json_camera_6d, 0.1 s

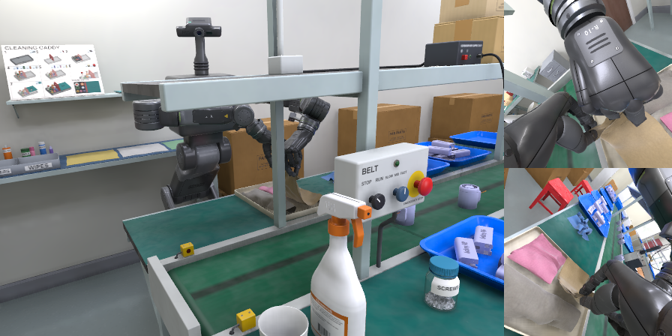R 90 0 1193, 17 98 4, 88 -17 44, 0, tips 14 34 126, 23 47 125, 9 51 127, -10 43 56, -22 42 51. L 128 16 1119, 9 97 22, 83 -19 52, 0, tips 16 -31 124, 23 -45 124, 7 -45 124, -10 -43 56, -22 -42 51. Base. Camera 461, -5 -96 -27
{"right": {"position": [0.090, 0.000, 1.193], "rotation": [-0.441, 0.040, 0.897, 0.881, -0.170, 0.441], "gripper": 0.000, "thumb": [0.014, 0.034, 0.126], "index": [0.023, 0.047, 0.125], "middle": [0.009, 0.051, 0.127], "ring": [-0.010, 0.043, 0.056], "little": [-0.022, 0.042, 0.051]}, "left": {"position": [0.128, 0.016, 1.119], "rotation": [-0.545, -0.135, 0.827, 0.834, -0.188, 0.519], "gripper": 0.000, "thumb": [0.016, -0.031, 0.124], "index": [0.023, -0.045, 0.124], "middle": [0.007, -0.045, 0.124], "ring": [-0.010, -0.043, 0.056], "little": [-0.022, -0.042, 0.051]}, "base": [0.000, 0.000, 0.000]}

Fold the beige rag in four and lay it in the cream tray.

{"right": {"position": [0.083, -0.003, 1.189], "rotation": [-0.441, 0.039, 0.897, 0.881, -0.169, 0.441], "gripper": 0.000, "thumb": [0.017, 0.058, 0.118], "index": [0.021, 0.041, 0.122], "middle": [0.005, 0.039, 0.121], "ring": [-0.011, 0.044, 0.055], "little": [-0.021, 0.041, 0.051]}, "left": {"position": [0.122, 0.012, 1.114], "rotation": [-0.545, -0.135, 0.828, 0.834, -0.187, 0.519], "gripper": 0.000, "thumb": [0.017, -0.047, 0.119], "index": [0.021, -0.039, 0.122], "middle": [0.005, -0.038, 0.121], "ring": [-0.010, -0.043, 0.056], "little": [-0.021, -0.042, 0.051]}, "base": [0.000, 0.000, 0.000]}
